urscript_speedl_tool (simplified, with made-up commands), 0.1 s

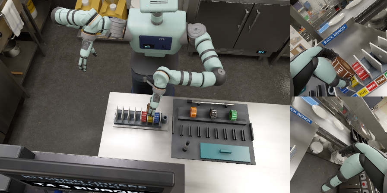R -258 887 696, 0 100 0, -45 0 -89, 81, tips 13 -10 103, 18 89 104, 3 90 105. L 31 1107 560, -20 98 2, 8 -1 100, 52, tips 13 -6 105, 20 -71 105, 5 -70 105. Base. Camera 1249, 0 87 50, 100 0 0

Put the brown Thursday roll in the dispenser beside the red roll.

right: speedl(in_tool([-0.006, 0.002, 0.001, 0.00, 0.00, 0.00]), a=5)
right: rq_move(0)
right: set_thumb([0.000, 0.000, 0.000])
right: set_index([0.000, 0.000, 0.000])
right: set_middle([0.000, 0.000, 0.000])
left: speedl(in_tool([0.171, -0.024, 0.037, -0.04, 0.12, -0.01]), a=5)
left: rq_move(139)
left: set_thumb([0.000, 0.000, 0.000])
left: set_index([0.000, 0.000, 0.000])
left: set_middle([0.000, 0.000, 0.000])
set_base([0.000, 0.000, 0.00])
